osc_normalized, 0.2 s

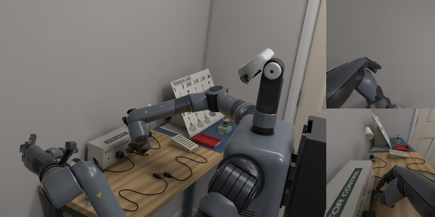R 612 -384 50, 58 -17 -79, -43 -90 -12, 1, tips 18 34 123, 24 58 124, 6 44 67, -13 41 60. L 562 271 358, 21 -97 -14, -98 -20 -7, 96, tips 17 13 122, 29 -106 124, 6 -107 125, -18 -107 121. Base. Camera -39 1118 866, 31 -88 -35, -93 -36 9

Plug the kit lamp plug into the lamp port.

[0.028, -0.005, 0.000, 0.000, 0.000, 0.000, 1.00, 0.000, 0.000, 0.000, 0.000, 0.000, 0.000, 0.000, 0.000, 0.000, 0.000, 0.000, 0.000, 0.000, 0.000, 0.000, 0.000, 0.000, 0.000, -1.00, 0.000, 0.000, 0.000, 0.000, 0.000, 0.000, 0.000, 0.000, 0.000, 0.000, 0.000, 0.000, 0.000, 0.000, 0.000]
